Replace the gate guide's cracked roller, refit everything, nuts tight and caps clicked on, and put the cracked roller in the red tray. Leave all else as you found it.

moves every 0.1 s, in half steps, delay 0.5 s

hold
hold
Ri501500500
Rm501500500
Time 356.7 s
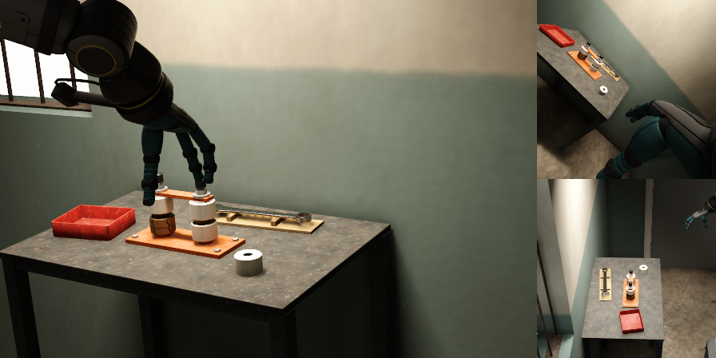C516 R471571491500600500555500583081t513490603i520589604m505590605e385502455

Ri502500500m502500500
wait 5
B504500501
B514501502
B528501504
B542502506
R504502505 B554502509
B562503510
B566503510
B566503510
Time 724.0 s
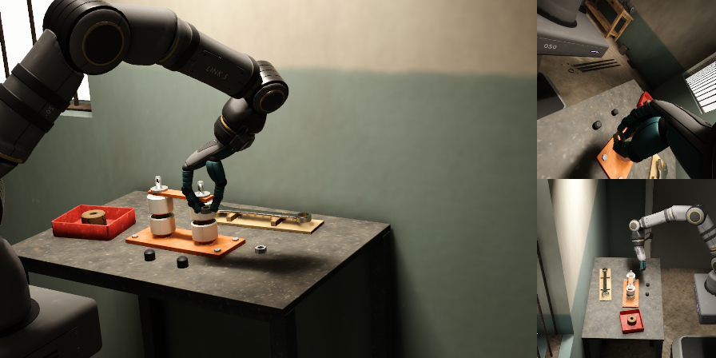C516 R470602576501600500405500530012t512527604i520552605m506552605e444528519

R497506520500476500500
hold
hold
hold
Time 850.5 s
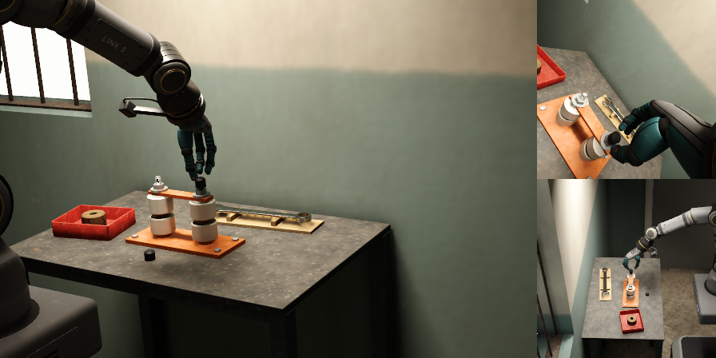C516 R467595592500600500535500594024t513521604i519556605m506559605e414512515

hold
Rt500504501i500495500m500494500
Rt500509501
Ri500494500m500494500
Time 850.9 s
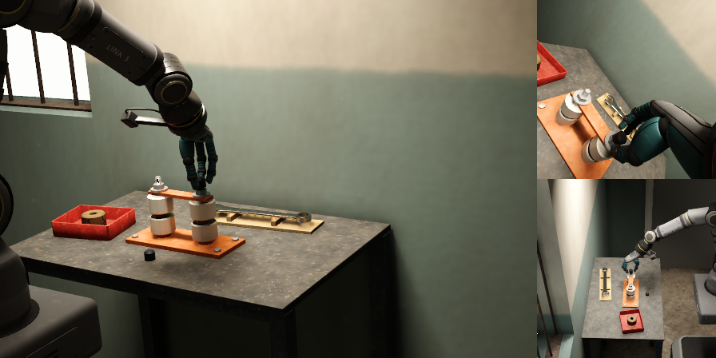C516 R467599593500600500535500594025t513521604i520558605m506559605e416513516

Rt500505500i500494500m500494500
Rt500502499i500498500m500499500
Rt500506498i499498499m499498499
Rt501512496i499497498m499497497
R501494502t501516495i499495498m499494497
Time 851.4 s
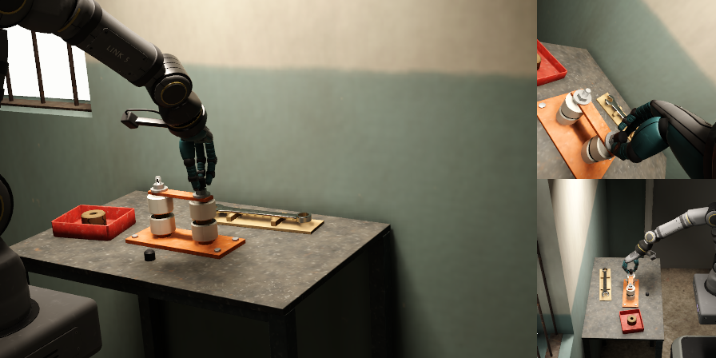C516 R467599593500600500535500594017t513525605i520555606m506554606e416513517

R501492502t502514495m500495498
Ri499495498
hold
hold
Rt501507498i500497499m500498499
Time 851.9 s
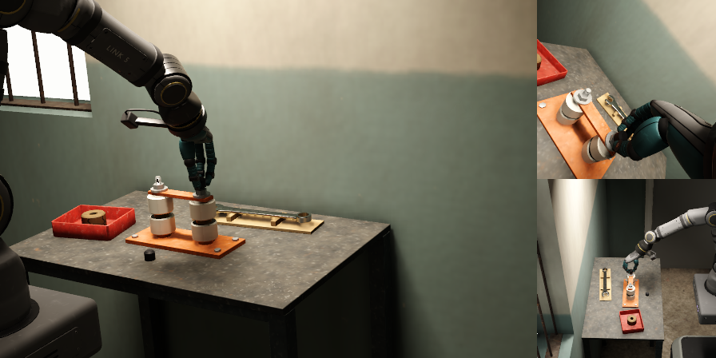C516 R467599593500600500535500594011t513527605i520552605m505551604e416513517

Rt500501500i500500501m499500500
Rt500499500i500501500m500501500
Rt500499500i500502500m500502500
Rt500499500i500503500m500503500
Rt500498500i500504500m500503500
Rt500493499i500507500m500507500
Rt500492499m500507500
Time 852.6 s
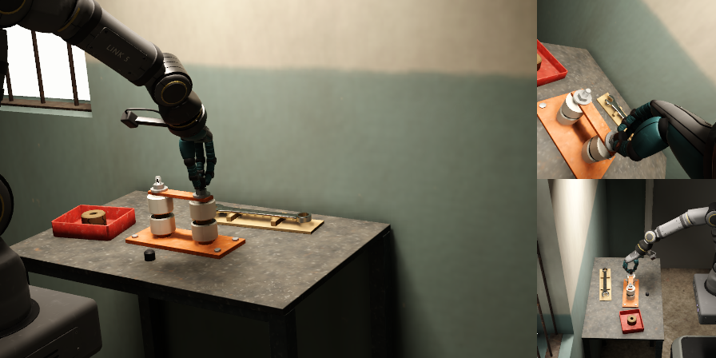C516 R467599593500600500535500594012t513527605i520552605m505551605e416513516

Rt500495499
Rt500498500
hold
hold
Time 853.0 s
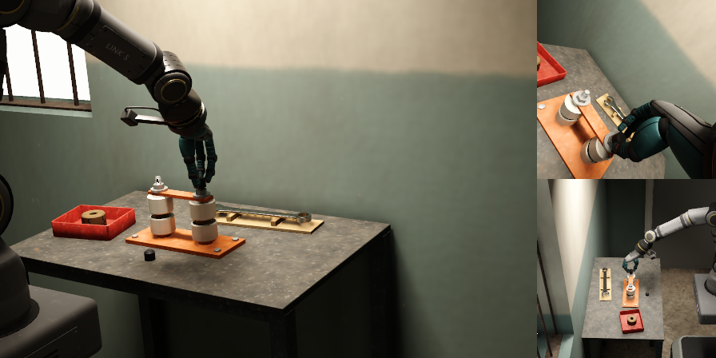C516 R467598593500600500535500594017t512524605i520554605m505554605e415512516

R502496499
R502490499
R499480498500498500500
R495470496500494500500
R484470492500482500500
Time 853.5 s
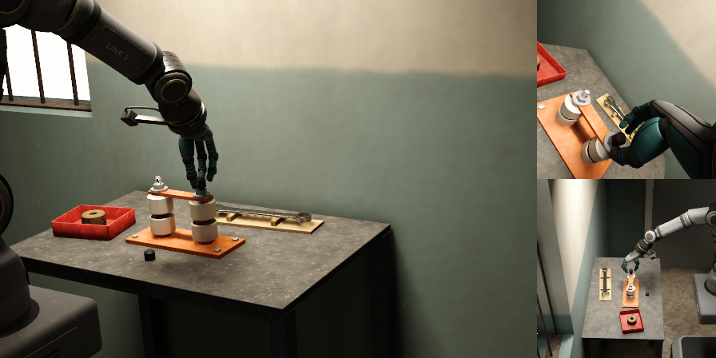C516 R467598593500600500535500594030t512518604i520560605m505560605e415512516

R469478485500464500500
R453500477500448500500
R443526473500434500500
R438554469500430500500
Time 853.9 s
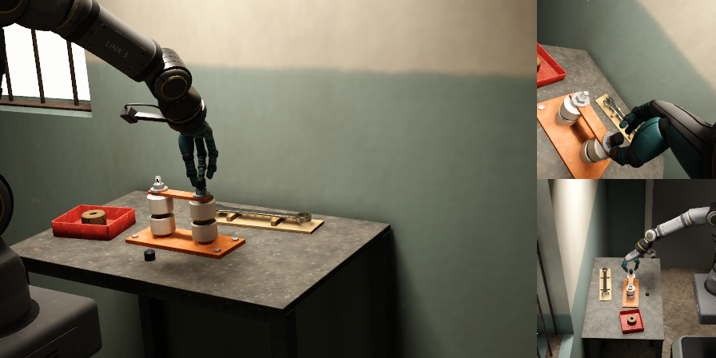C516 R467597593500600500535500594030t512518604i520560605m505561605e415512516

R438574469500428500500
R440584469498430501500
R443586473498434501500
R451576477500442500500
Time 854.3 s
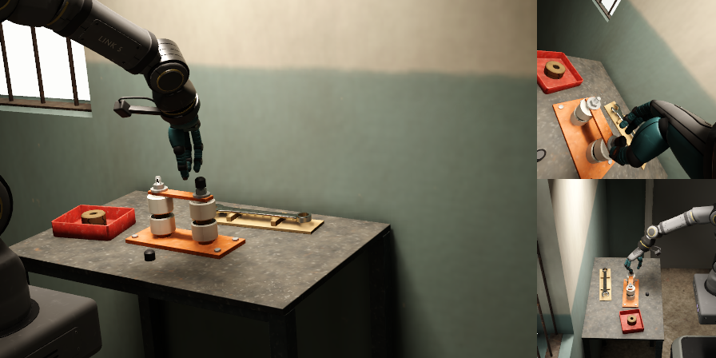C516 R461594590500600500515500599030t512518604i520560605m505561605e413511513

R461560481500456500500
R476538488500470500500
R487520492
hold
